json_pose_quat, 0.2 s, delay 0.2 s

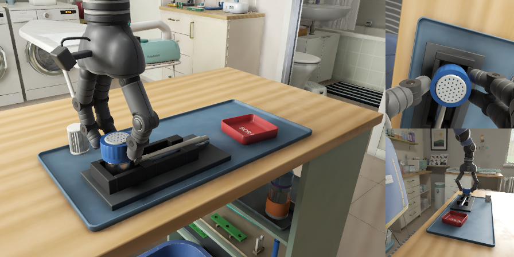R 572 176 85, -1 0 -100, 100 -6 -1, 52, tips 0 -38 176, 15 36 178, -15 37 178. Camera 208 477 321, 54 -73 -42, -80 -60 2
{"arm": {"position": [0.572, 0.176, 0.085], "rotation": [0.002, -0.729, -0.685, 0.003], "gripper": 0.052, "thumb": [0.000, -0.038, 0.176], "index": [0.015, 0.036, 0.178], "middle": [-0.015, 0.037, 0.178]}}

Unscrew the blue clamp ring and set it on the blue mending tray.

{"arm": {"rotation": [0.000, -0.923, -0.384, 0.004], "gripper": 0.055, "thumb": [0.000, -0.040, 0.176], "index": [0.015, 0.038, 0.178], "middle": [-0.015, 0.037, 0.177]}}
